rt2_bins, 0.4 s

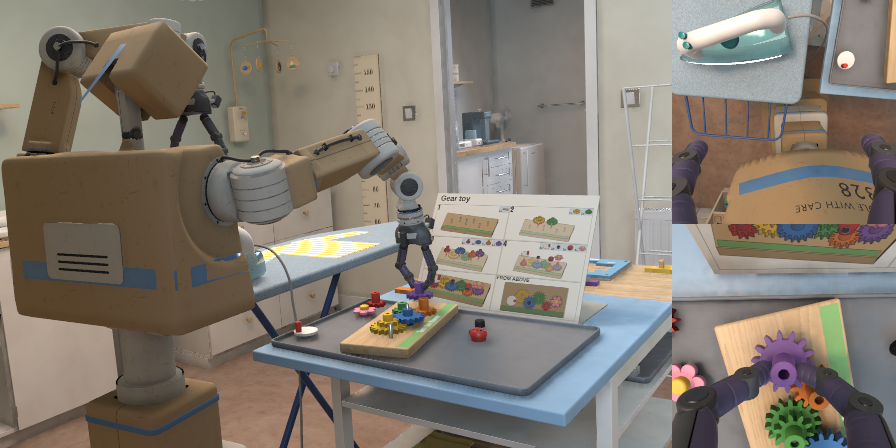R 560 -311 88, 12 -2 -99, -19 -98 0, 16, tips 0 -17 145, 0 15 146. L 276 69 413, 0 0 -100, 0 -100 0, 126, tips 0 75 146, 0 -74 147. Base. Camera -915 -992 489, 85 51 -15, 51 -86 -7

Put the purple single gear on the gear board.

0 128 128 120 127 127 132 253 128 128 128 128 128 128 128 128 128 128 128 128 0 128 128 128 128 128 128 128 128 128
